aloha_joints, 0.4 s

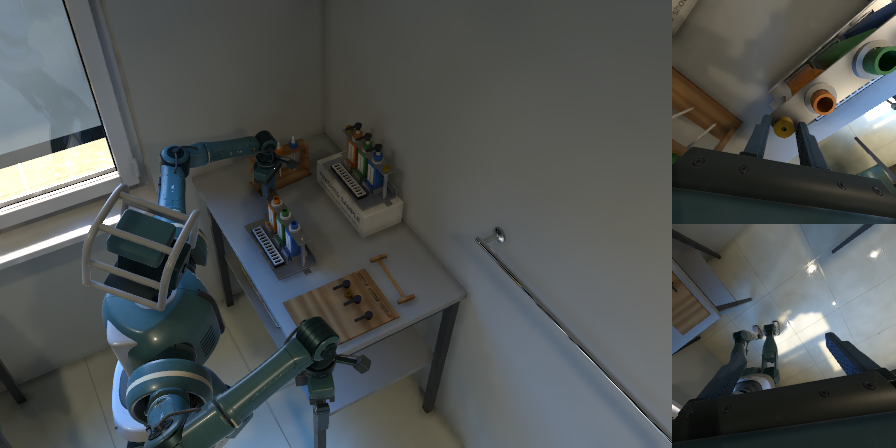R joints -9 134 36 95 -43 103 -151, 362 -316 472, 0 0 -100, 0 -100 0, 110. L joints 30 95 -41 75 -83 81 128, 328 654 147, 0 0 -100, -54 -84 0, 35. Torso joints 406. Base. Camera 282 -953 1640, 12 68 -72, 99 -16 1
[0.523, 1.663, -0.720, 1.305, -1.446, 1.408, 2.242, 0.32, -0.160, 2.338, 0.624, 1.663, -0.757, 1.794, -2.638, 1.00, 0.406, 0.000, 0.000, 0.000]

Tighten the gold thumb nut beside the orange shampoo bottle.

[0.509, 1.662, -0.707, 1.302, -1.443, 1.409, 2.744, 0.13, -0.160, 2.338, 0.624, 1.663, -0.757, 1.794, -2.638, 1.00, 0.406, 0.000, 0.000, 0.000]
